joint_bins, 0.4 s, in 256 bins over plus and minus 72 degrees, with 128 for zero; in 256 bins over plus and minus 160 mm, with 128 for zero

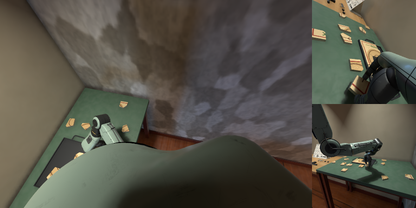R joints 1 5 91 37 -95 -87, 478 115 57, 0 0 -100, 1 100 0, 28, tips 19 24 148, 20 87 150, 8 54 76, -14 50 68. Torso joints 840. Base. Camera 84 -43 945, 41 -33 -85, -62 -78 0

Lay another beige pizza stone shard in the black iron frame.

116 128 130 117 158 176 27 128 128 128 128 128 128 128 128 128 128 129 128 128 128 128 128
